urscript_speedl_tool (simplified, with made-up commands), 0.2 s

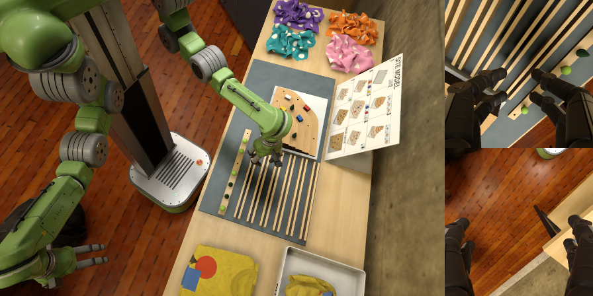R -394 807 18, 0 100 0, 91 0 41, 126, tips 18 -74 147, 18 74 147, -18 74 147, -18 -74 147. L 164 894 385, 2 100 0, -95 2 -30, 31, tips 19 23 146, 18 -24 147, -18 -24 147, -18 24 147. Base. Camera 1028, 1 90 43, 100 -1 0

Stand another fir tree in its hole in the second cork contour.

right: speedl(in_tool([0.000, 0.000, 0.000, 0.00, 0.00, 0.00]), a=5)
right: rq_move(0)
right: set_thumb([0.000, 0.000, 0.000])
right: set_index([0.000, 0.000, 0.000])
right: set_middle([0.000, 0.000, 0.000])
right: set_ring([0.000, 0.000, 0.000])
left: speedl(in_tool([0.086, 0.239, 0.060, -0.02, -0.04, 1.04]), a=5)
left: rq_move(193)
left: set_thumb([0.000, 0.000, 0.000])
left: set_index([0.000, 0.000, 0.000])
left: set_middle([0.000, 0.000, 0.000])
left: set_ring([0.000, 0.000, 0.000])
set_base([0.000, 0.000, 0.00])
